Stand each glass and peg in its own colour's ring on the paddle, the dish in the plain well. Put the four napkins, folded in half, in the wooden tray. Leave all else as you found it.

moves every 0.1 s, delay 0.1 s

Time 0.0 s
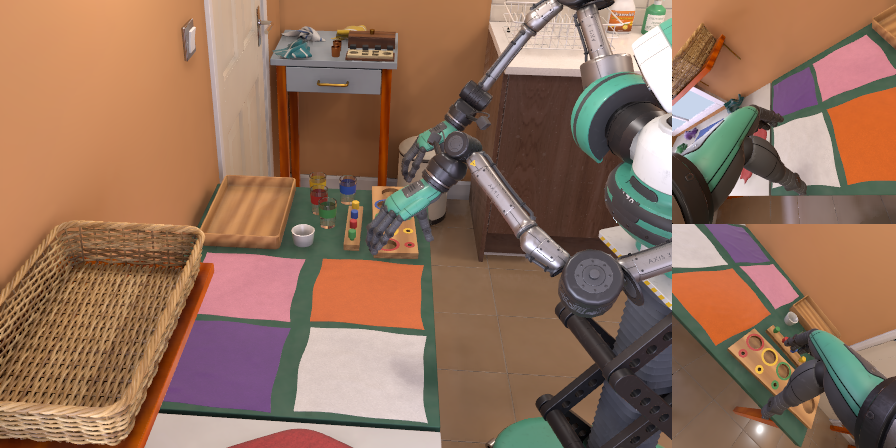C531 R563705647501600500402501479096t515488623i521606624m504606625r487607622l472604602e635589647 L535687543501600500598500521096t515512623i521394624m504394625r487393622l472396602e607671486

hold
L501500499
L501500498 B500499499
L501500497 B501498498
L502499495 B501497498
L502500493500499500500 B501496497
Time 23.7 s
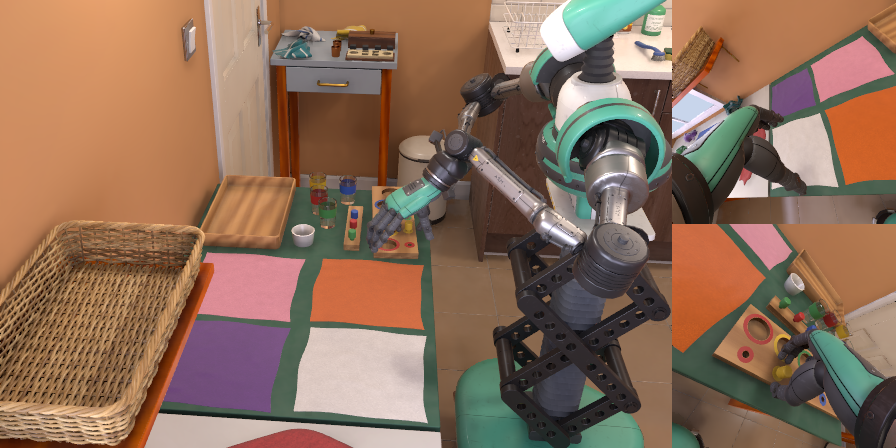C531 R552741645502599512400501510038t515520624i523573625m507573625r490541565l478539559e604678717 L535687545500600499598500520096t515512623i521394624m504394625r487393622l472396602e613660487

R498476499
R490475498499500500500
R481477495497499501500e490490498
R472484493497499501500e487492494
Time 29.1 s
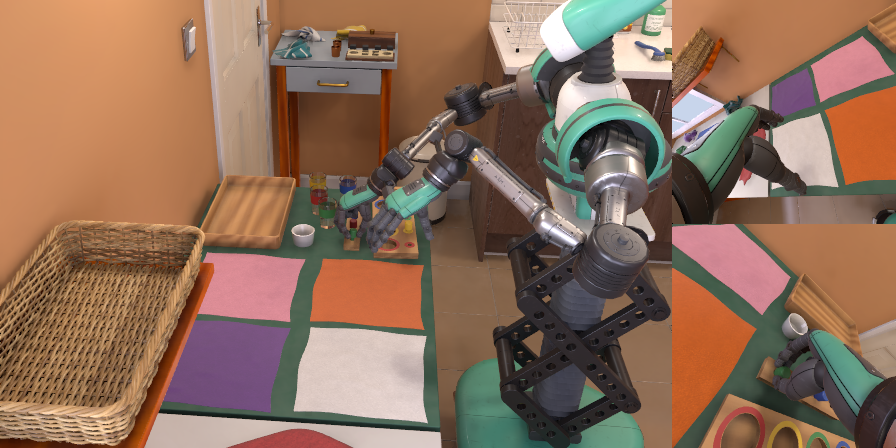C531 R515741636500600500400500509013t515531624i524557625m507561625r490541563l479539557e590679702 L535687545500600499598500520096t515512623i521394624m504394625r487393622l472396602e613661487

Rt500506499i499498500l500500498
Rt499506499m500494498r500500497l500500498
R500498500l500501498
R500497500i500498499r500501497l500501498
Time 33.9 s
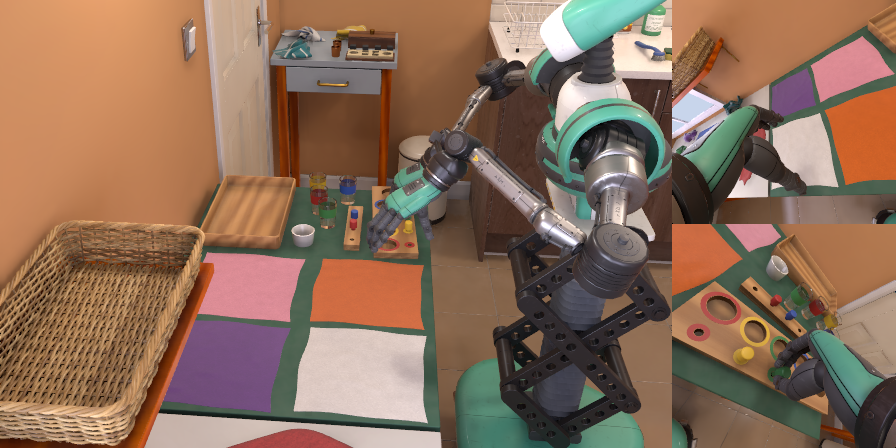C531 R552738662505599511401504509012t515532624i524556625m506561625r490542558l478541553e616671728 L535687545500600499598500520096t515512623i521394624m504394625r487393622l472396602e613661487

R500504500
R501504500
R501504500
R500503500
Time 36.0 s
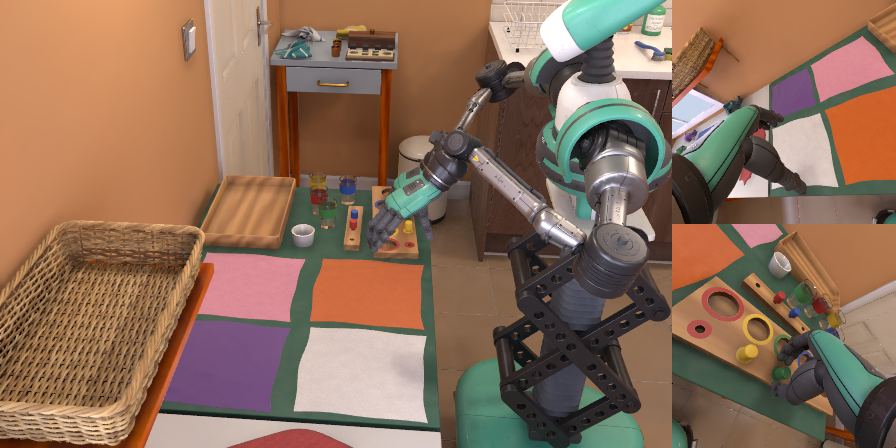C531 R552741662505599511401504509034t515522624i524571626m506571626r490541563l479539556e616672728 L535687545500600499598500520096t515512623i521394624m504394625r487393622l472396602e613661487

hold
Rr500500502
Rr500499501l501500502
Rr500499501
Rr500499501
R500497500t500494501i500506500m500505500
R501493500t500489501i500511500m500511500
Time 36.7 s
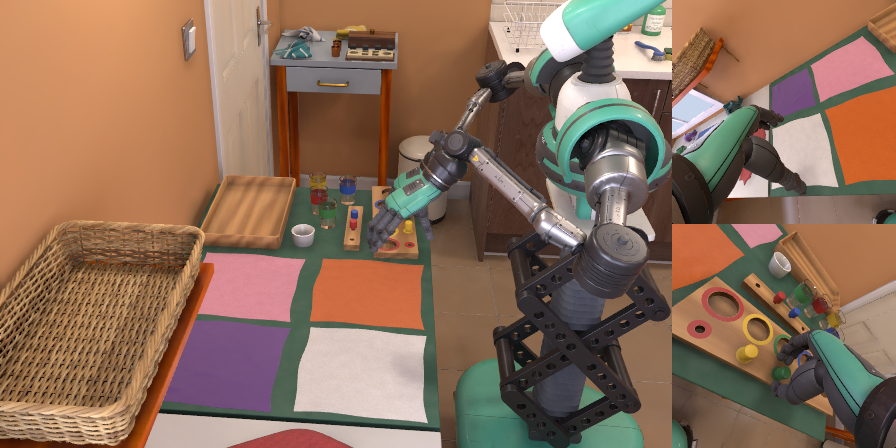C531 R552741662505599511401504509034t515522624i524571626m506572626r490540566l479539560e616672728 L535687545500600499598500520096t515512623i521394624m504394625r487393622l472396602e613661487

R500487500t500484500i500516500m500515500e498492502
R500481500t501486500i500514500m500514500
R497475500
R493471500499500500500
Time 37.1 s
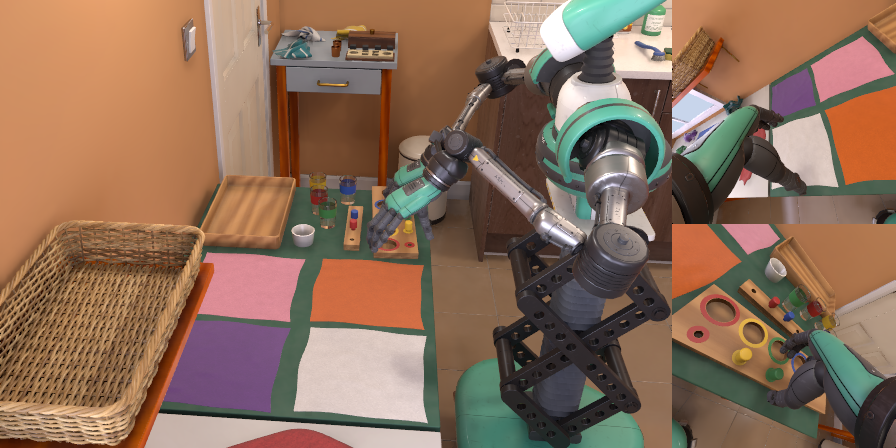C531 R552735662505599511401504509067t515506625i524588626m506588626r490540566l479539560e615669729 L535687545500600499598500520096t515512623i521394624m504394625r487393622l472396602e613661487

R484473500498500501500
R473481499498500501500
R465489499497500501500
R462493499497500501500
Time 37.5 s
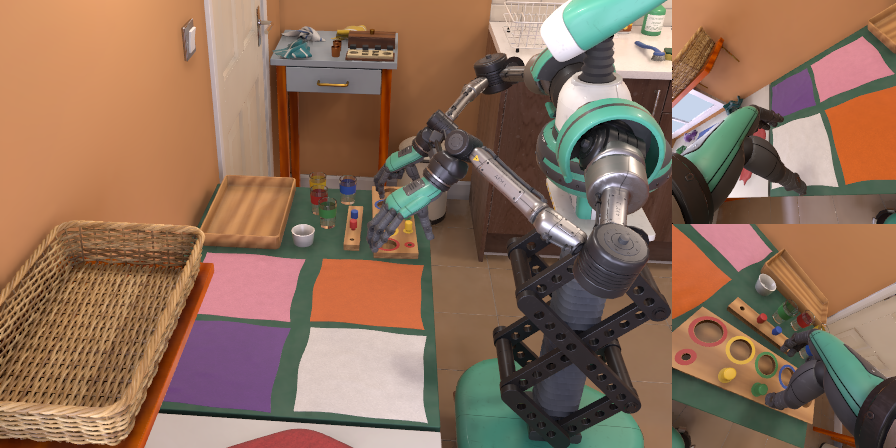C531 R543726662504600508401504509072t515503625i524590626m506590626r490540566l479539560e613667728 L535687545500600499598500520096t515512623i521394624m504394625r487393622l472396602e613661487

R462495499497500501500
R461495499497500502500e482499489
R462495499497500502500e482498488
R462495499498500502500e483500487
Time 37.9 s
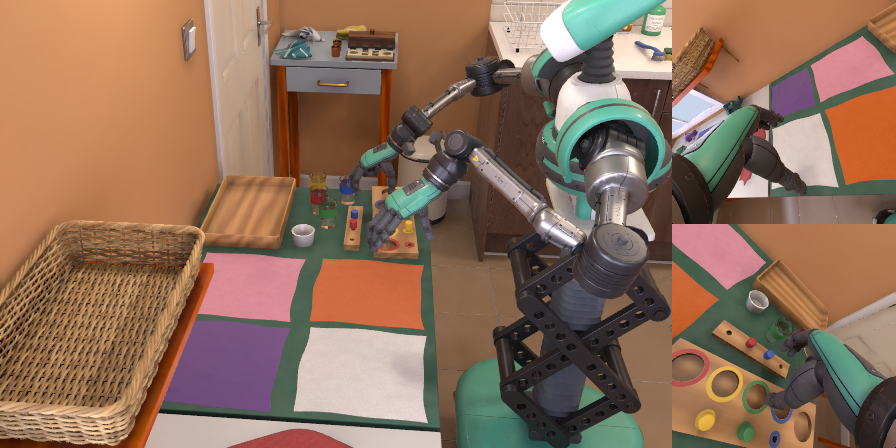C531 R527724662503600504400503509072t515503625i524590626m506590626r490540566l479539560e606667724 L535687545500600499598500520096t515512623i521394624m504394625r487393622l472396602e613661487

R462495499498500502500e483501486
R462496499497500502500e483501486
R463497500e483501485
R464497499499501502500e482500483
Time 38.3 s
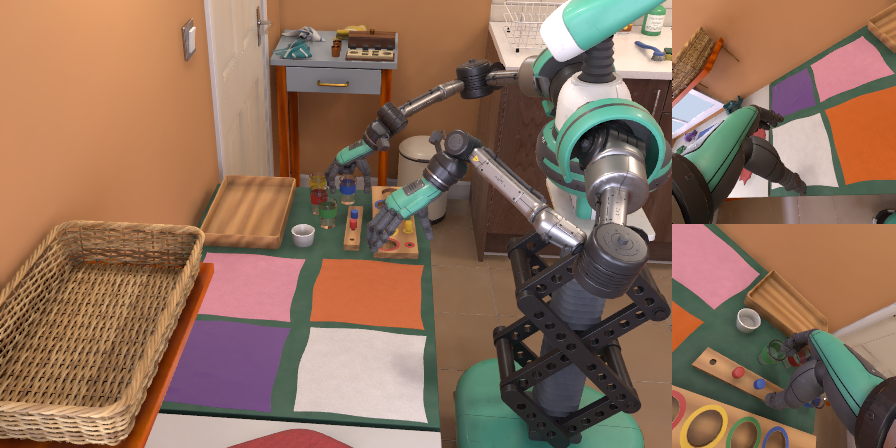C531 R511722661501600500400501509072t515503625i524590626m506590626r490540566l479539560e598667718 L535687545500600499598500520096t515512623i521394624m504394625r487393622l472396602e613660487

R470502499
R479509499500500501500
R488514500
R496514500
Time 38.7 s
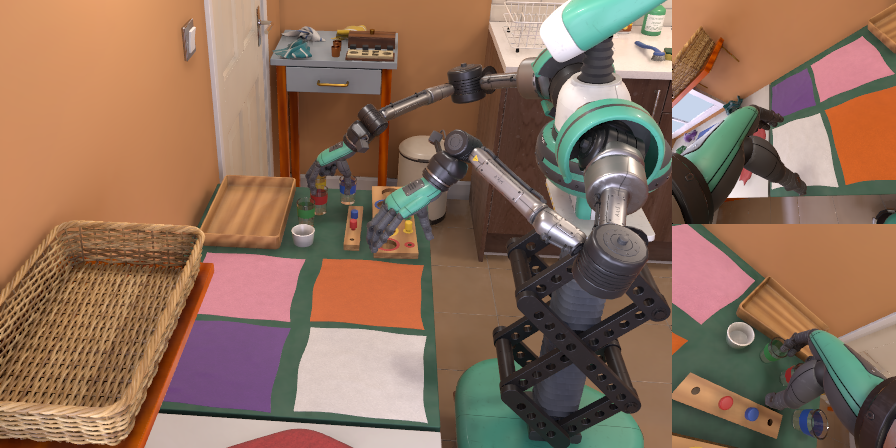C531 R500724660501600500400501509072t515503625i524590626m506590626r490540566l479539560e592668711 L535687545500600499598500520096t515512623i521394624m504394625r487393622l472396602e613661487

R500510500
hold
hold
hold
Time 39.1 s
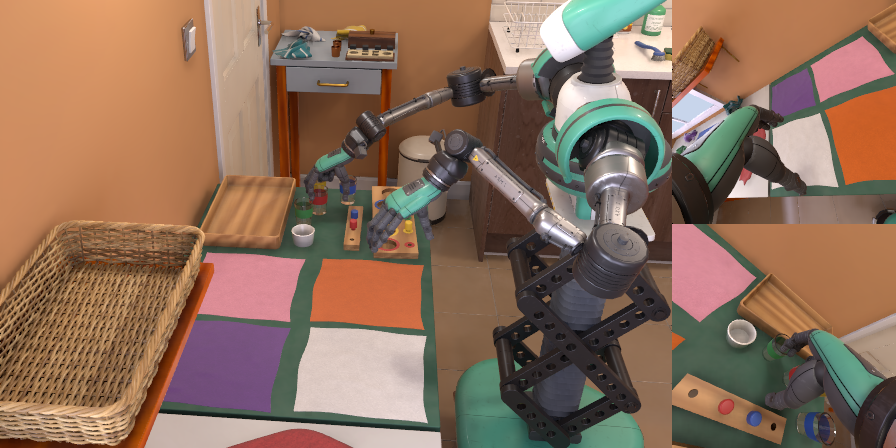C531 R499728660500600500400500509072t515503625i524590626m506590626r490540566l479539560e591669710 L535687545500600499598500520096t515512623i521394624m504394625r487393622l472396602e613661487

R497496500
R492492500
R486489500
R481490499
R478493498
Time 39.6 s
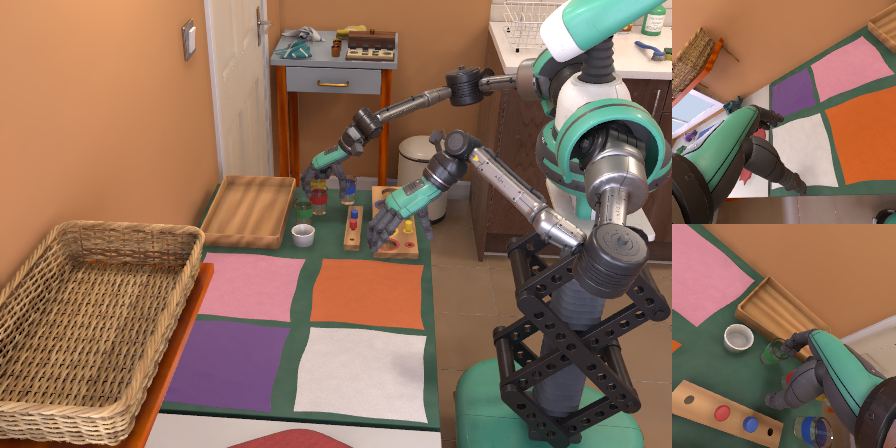C531 R496725660500600500400500509072t515503625i524590626m506590626r490540566l479539560e590668708 L535687545500600499598500520096t515512623i521394624m504394625r487393622l472396602e613661487

R477497499
R478503499
R480507499
R488511499
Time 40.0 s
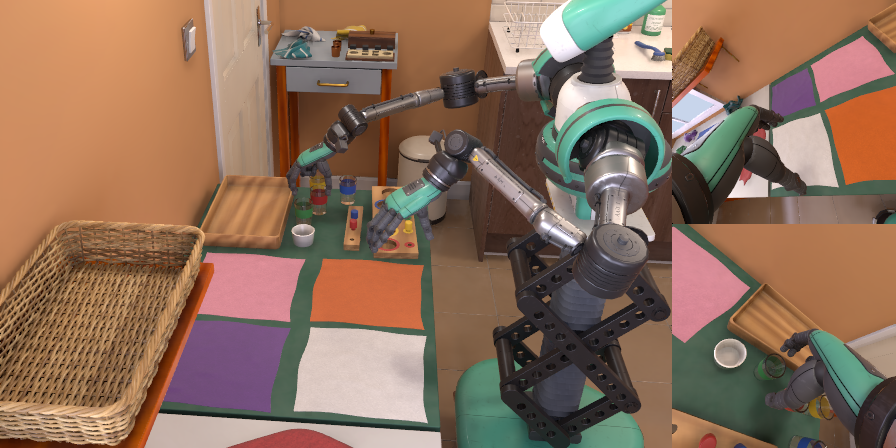C531 R487724660501600500400501509072t515503625i524590626m506590626r490540566l479539560e584668701 L535687545500600499598500520096t515512623i521394624m504394625r487393622l472396602e613661487

R496510500
R500507501
hold
hold
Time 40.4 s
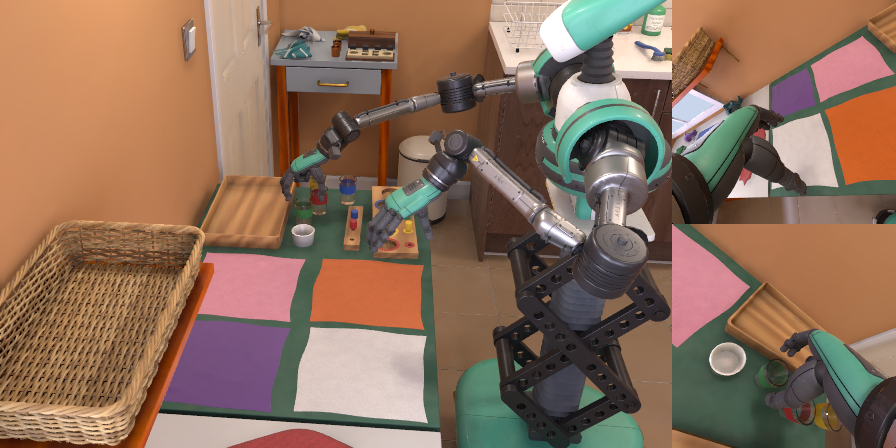C531 R483728660500600500400500509072t515503625i524590626m506590626r490540566l479539560e583669697 L535687545500600499598500520096t515512623i521394624m504394625r487393622l472396602e613661487

hold
R500503500t500502500i500497500m500497500
R499506501
R499508502
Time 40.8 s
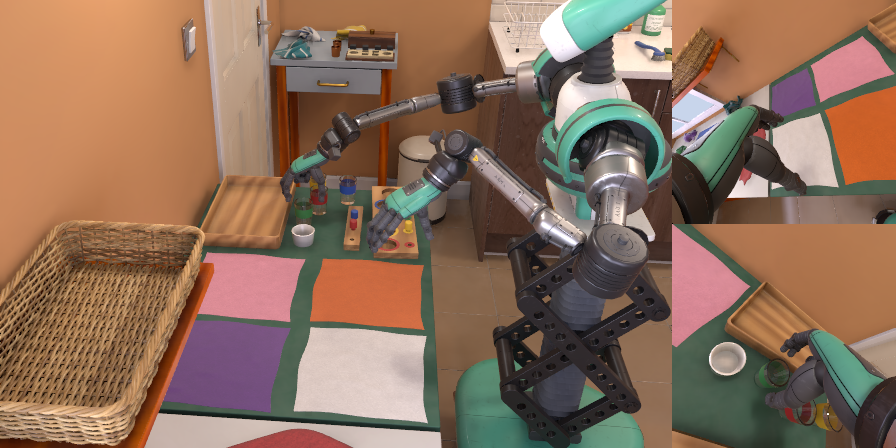C531 R483729660500600500400500509070t515504625i524589626m506589626r490540566l479539560e583669697 L535687545500600500598500520096t515512623i521394624m504394625r487393622l472396602e613661487

R499510502t500502500i500501500l500500499
R500512501t500506500i500498500m500497499r500500498l500500498
R500512500t499498500i500502500m500500499r500501500l500500499e500501498
R500509500t500502500i500498500m500498500r500501500
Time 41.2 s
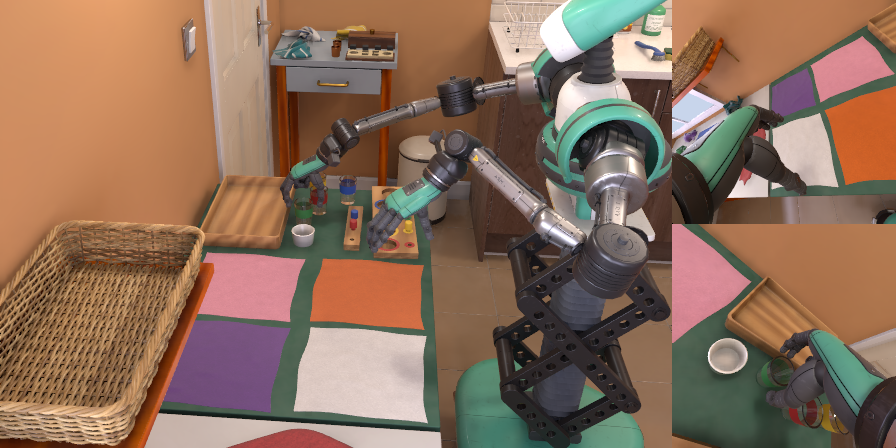C531 R483733660500600500400500509064t516508625i524587626m506586625r490540565l479539559e583671696 L535687545500600499598500520096t515512623i521394624m504394625r487393622l472396602e613661487

R500506501t500498499i500500499m500501500r500500501l500500501
R500504500
hold
hold
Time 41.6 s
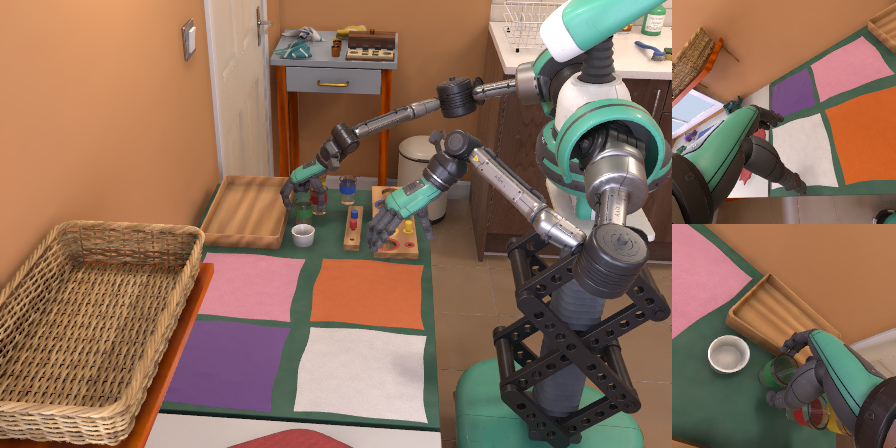C531 R483736660500600500400500509065t515506624i524587625m506587625r490540566l478539559e583671695 L535687545500600499598500520096t515512623i521394624m504394625r487393622l472396602e613661487

hold
Rt500506500i500494500m500495500
hold
Rt500506500i500494500m500495500
Rt500505500i500495500m500495500
Rt500505500i500495500m500495500
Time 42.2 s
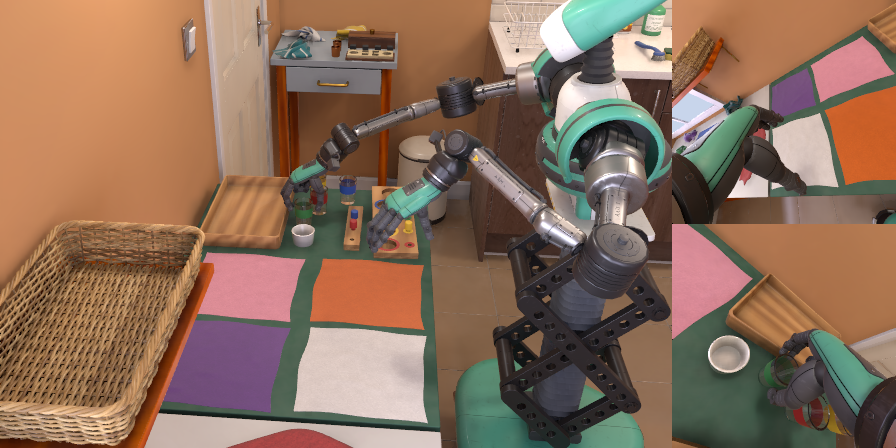C531 R483736660500600500400500509055t515511624i524581625m506582625r490540566l478539559e583671695 L535687545500600499598500520096t515512623i521394624m504394625r487393622l472396602e613661487

Ri500495500m500495500
Rt499504500i500496500m500495500
Rt499504500i500496500m501495500
Ri500496500m501500500
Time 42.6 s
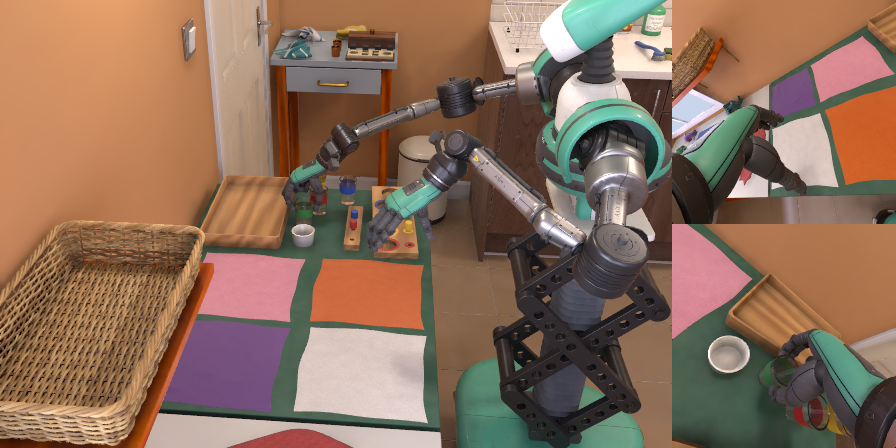C531 R483736660500600500400500509045t515516624i524576625m506577625r490540566l478539559e583671695 L535687545500600499598500520096t515512623i521394624m504394625r487393622l472396602e613661487

Rt500503500i500499500m500499500
Rt501509499i499497500m500496499r500500498l500500498
Rt502516498i499494499m499492498r500500497l501500497
Rt502516497i499492499m500491498
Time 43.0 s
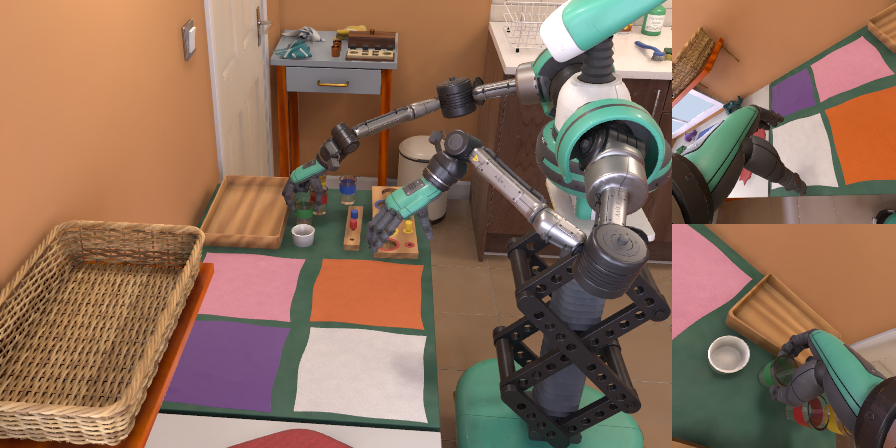C531 R483736660500600500400500509043t515517624i524575625m506576625r490540566l478539559e583671695 L535687545500600500598500520096t515512623i521394624m504394625r487393622l472396602e613661487

Rt502517497i499491499m500490498r500500497l501501497
Rt501517497i499490499r500500497
Rm500490497l500500498
Ri499491498r500500497l500500498
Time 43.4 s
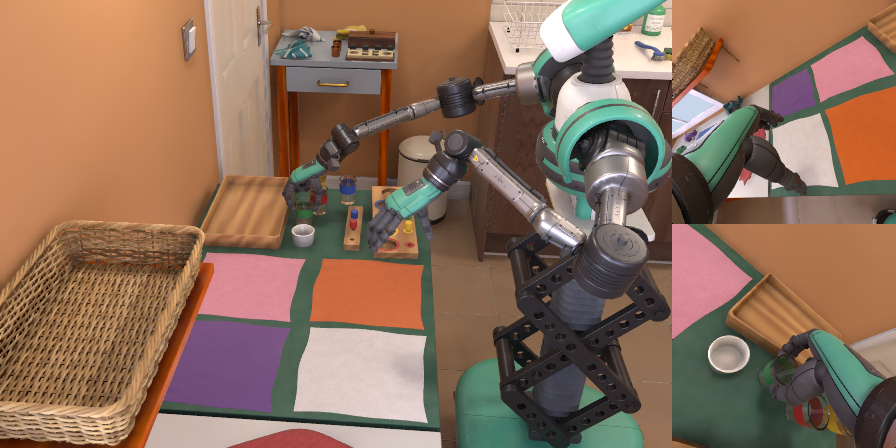C531 R483736660500600500400500509041t516519624i524574626m506575625r490540562l479540555e583671695 L535687545500600499598500520096t515512623i521394624m504394625r487393622l472396602e613661487

R500498500
R501495500r500501497l500501498
R500490500
R500485500
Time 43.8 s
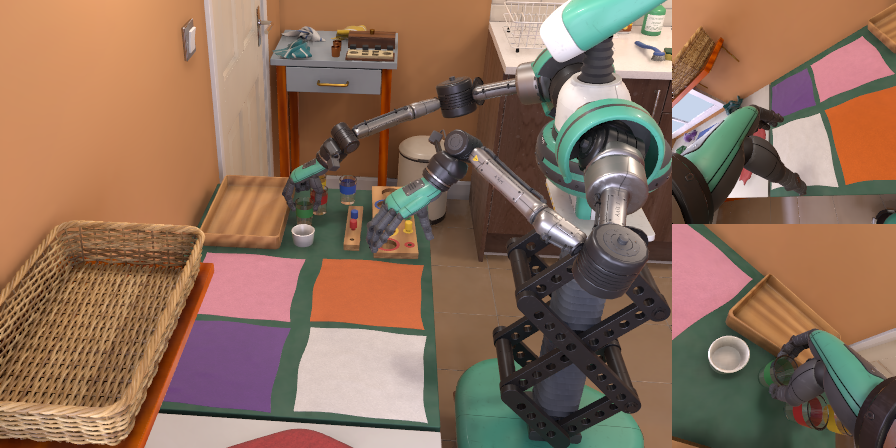C531 R483735660500600500400500509041t515518624i524574625m506575625r490540559l479540553e583671695 L535687545501600500598500520096t515512623i521394624m504394625r487393622l472396602e613661487

R500481500r500501498l500501499
R501478500
R502475500
R504472501r499502499l500501499
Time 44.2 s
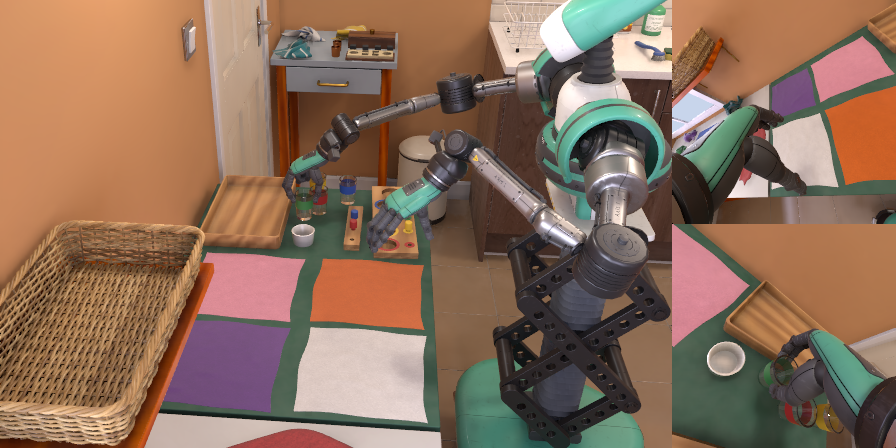C531 R483728660500600500400500509041t515518624i524573625m506575625r490542556l478541552e583669697 L535687545500600500598500520096t515512623i521394624m504394625r487393622l472396602e613661487

R512475501
R521481501
R529489502e515495525
R532495502
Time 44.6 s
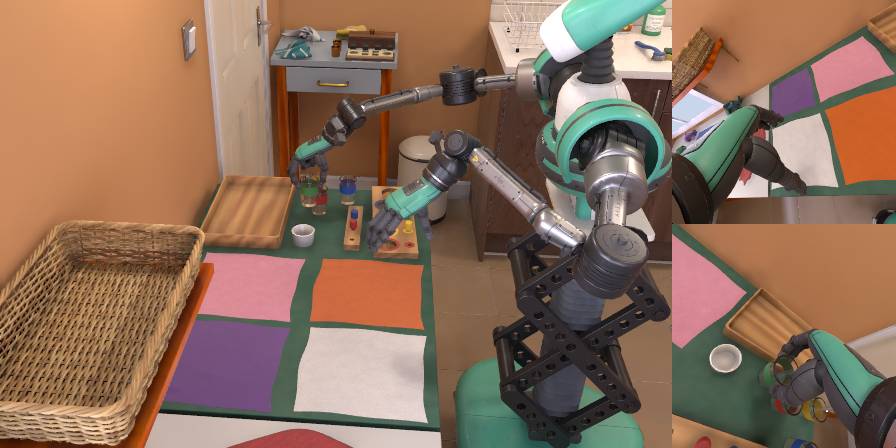C531 R487718661500600500400500509041t515518624i524573625m506575625r490543556l478542551e585666703 L535687545501600500598500520096t515512623i521394624m504394625r487393622l472396602e613661487

R533498502
R534501502
R534501502
R534501502
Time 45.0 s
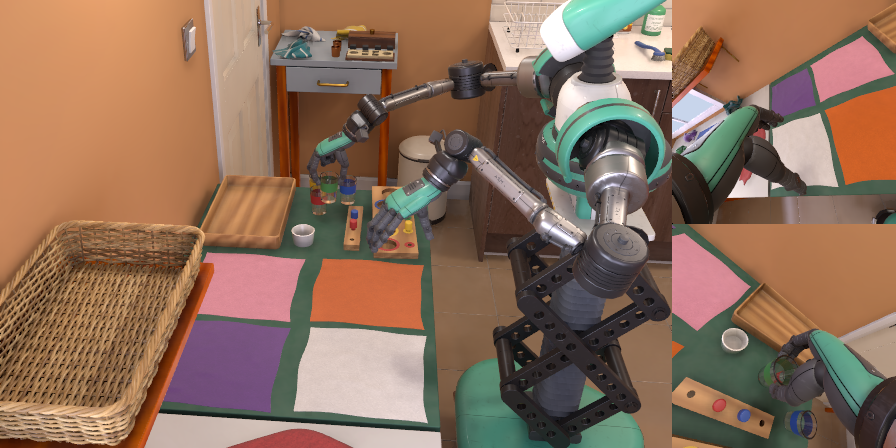C531 R501717661499600500400499510041t515518624i524573625m506575625r489543556l478542551e593665713 L535687545501600500598500520096t515512623i521394624m504394625r487393622l472396602e613660487

R534500502
R534500502
R533500501e519495517
R533501501
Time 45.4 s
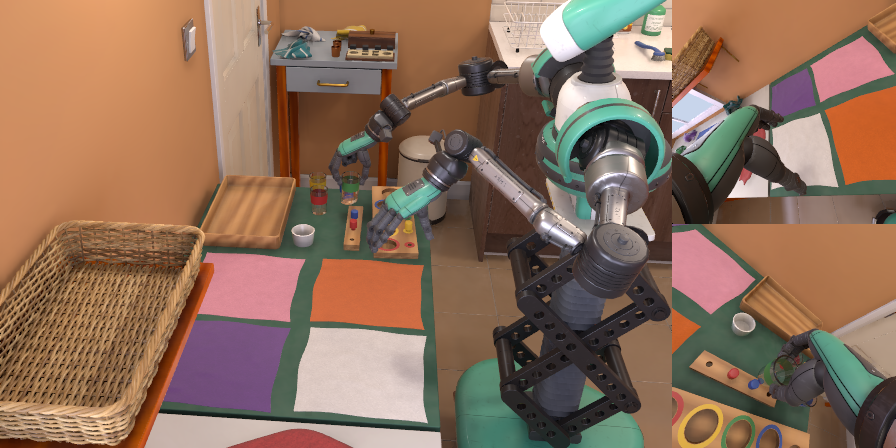C531 R515717662499600500400499509041t515518624i524573625m506575625r489543556l478542551e601666721 L535687545501600500598500520096t515512623i521394624m504394625r487393622l472396602e613660487

R534500502
R534501502
R532503502
R529509502
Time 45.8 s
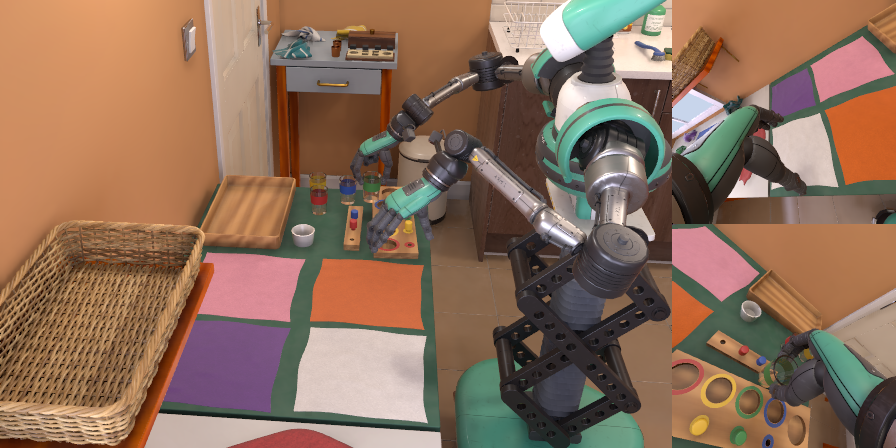C531 R529717663499600500400499509041t515518624i524573625m506575625r489543556l478542551e609664727 L535687545501600500598500520096t515512623i521394624m504394625r487393622l472396602e613660487

R522515501
R512520500
R504520500
R501518500
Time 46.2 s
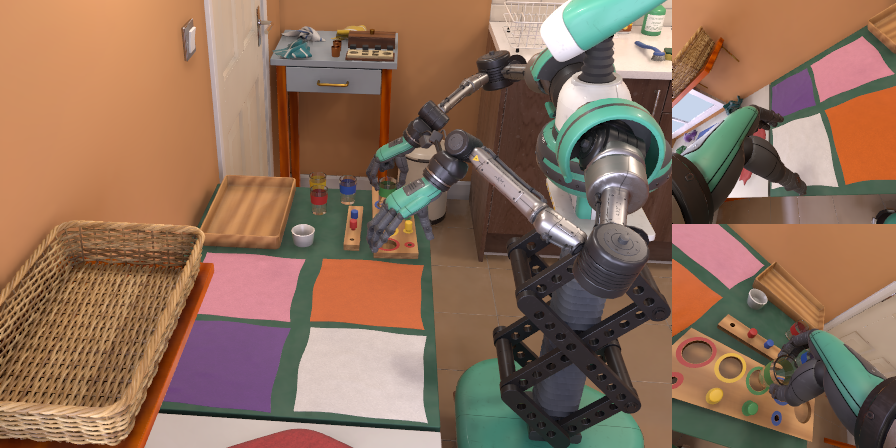C531 R538723664500600500400500510041t515518624i524573625m506575625r489543556l478542551e615665730 L535687545500600500598500520096t515512623i521394624m504394625r487393622l472396602e613660487

R500515500
R500512500
R500507500
hold
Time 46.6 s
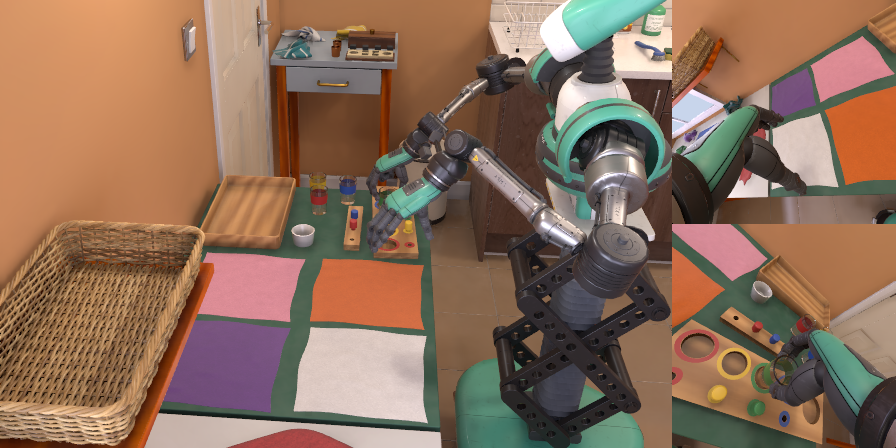C531 R538729664500600500400500509041t515518624i524573625m506575625r489543556l478542551e615668729 L535687545500600499598500520096t515512623i521394624m504394625r487393622l472396602e613661487

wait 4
R500500500
R500501500
R501502500
R501502500
